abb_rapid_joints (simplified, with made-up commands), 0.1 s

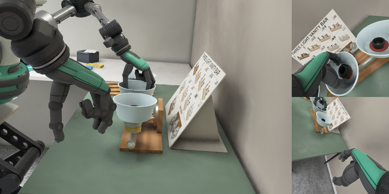R joints 111 100 -73 104 116 -83 -35, 424 -441 232, 1 -1 -100, 74 67 0, 62, tips 14 8 124, 23 85 125, 6 85 126, -10 40 66, -22 39 60. L joints 146 49 -125 126 75 -60 74, 501 120 145, -1 0 -100, -99 11 1, 53, tips 15 -12 125, 24 -81 125, 6 -81 125, -10 -41 66, -21 -39 60. Torso joints 157. Base. Camera 533 -945 457, 0 95 -30, 100 2 6
T_ROB_R: MoveAbsJ [111.1,100.0,-73.0,103.7,115.9,-83.2,-34.7], v10, fine, tool0;
T_ROB_R: g_MoveTo 61.7;
T_ROB_R: Set_thumb [14.4,8.4,124.4];
T_ROB_R: Set_index [23.4,84.8,125.4];
T_ROB_R: Set_middle [6.0,85.2,125.8];
T_ROB_R: Set_ring [-10.1,40.5,65.8];
T_ROB_R: Set_little [-21.6,39.1,59.7];
T_ROB_L: MoveAbsJ [146.0,49.2,-124.6,126.1,75.4,-59.8,73.9], v10, fine, tool0;
T_ROB_L: g_MoveTo 53.4;
T_ROB_L: Set_thumb [15.1,-12.3,124.6];
T_ROB_L: Set_index [23.9,-80.7,125.4];
T_ROB_L: Set_middle [6.4,-80.6,125.3];
T_ROB_L: Set_ring [-9.8,-40.5,65.8];
T_ROB_L: Set_little [-21.0,-38.8,59.8];
Set_torso [156.9];
Set_base [0.0,0.0,0.0];

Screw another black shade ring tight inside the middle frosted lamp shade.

T_ROB_R: MoveAbsJ [111.0,100.1,-73.1,103.6,115.9,-83.1,-34.9], v10, fine, tool0;
T_ROB_R: g_MoveTo 61.8;
T_ROB_R: Set_thumb [14.5,8.5,124.4];
T_ROB_R: Set_index [23.4,85.0,125.3];
T_ROB_R: Set_middle [6.0,85.4,125.8];
T_ROB_R: Set_ring [-10.2,40.8,65.2];
T_ROB_R: Set_little [-20.6,39.4,59.9];
T_ROB_L: MoveAbsJ [143.0,39.3,-120.5,122.8,76.6,-77.5,103.0], v400, fine, tool0;
T_ROB_L: Set_thumb [15.6,-11.8,124.6];
T_ROB_L: Set_index [23.9,-80.9,125.5];
T_ROB_L: Set_middle [5.9,-80.5,125.3];
T_ROB_L: Set_ring [-9.8,-40.6,65.8];
T_ROB_L: Set_little [-20.6,-38.7,59.8];
